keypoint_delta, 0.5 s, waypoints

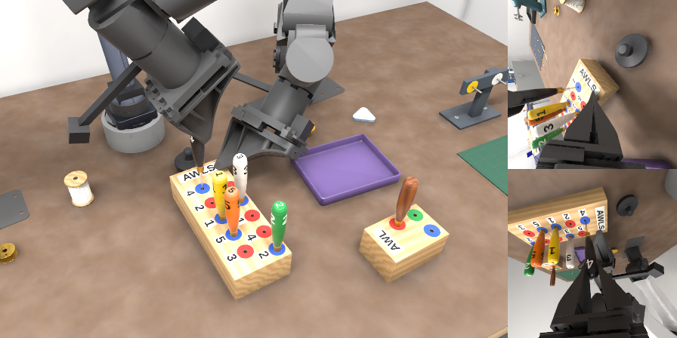R -67 361 451, 49 82 30, -50 -2 87, 17. L -47 450 492, -49 68 -54, 40 73 56, 0. Camera 504, 0 69 73, 100 0 0

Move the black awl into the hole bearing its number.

R500525500496500508506500490 L500500500500500500500500500
